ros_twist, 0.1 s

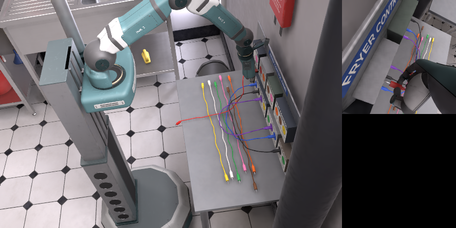R 653 139 246, 29 59 -76, -18 -74 -65, 2, tips 18 34 106, 19 57 108, 6 45 64. Camera 326 -975 1359, -4 64 -76, 99 -9 -13

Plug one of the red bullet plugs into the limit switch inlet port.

twist: {linear: {x: 0.006, y: 0.005, z: -0.001}, angular: {x: 0.00, y: 0.00, z: 0.00}}
gripper: {position: 0.000}
thumb: {thumb_x: 0.000, thumb_y: 0.000, thumb_z: 0.000}
index: {index_x: 0.000, index_y: 0.000, index_z: 0.000}
middle: {middle_x: 0.000, middle_y: 0.000, middle_z: 0.000}
